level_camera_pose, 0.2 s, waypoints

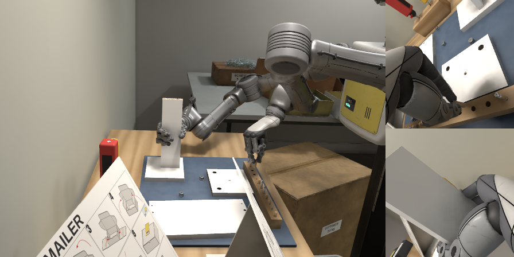R -37 435 1090, 27 4 -96, -96 1 -27, 22, tips 15 28 131, 25 71 132, 7 60 133, -11 68 128. L 239 492 1067, 9 97 -23, 93 0 38, 0, tips 17 -41 134, 17 -61 136, 7 -48 70, -11 -45 62. Base. Camera 590, 2 35 94, 100 -6 0
R491609522527504404404501473022t500500500i500500500m500500500r500500500 L560623517509597477593500538000t500500500i500500500m500500500r500500500 B500500500

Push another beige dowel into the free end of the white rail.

R491609522527503404404501473007t493538485i499486497m499494497r501496499 L557613519509597477593500537000t501492497i501508497r500501501
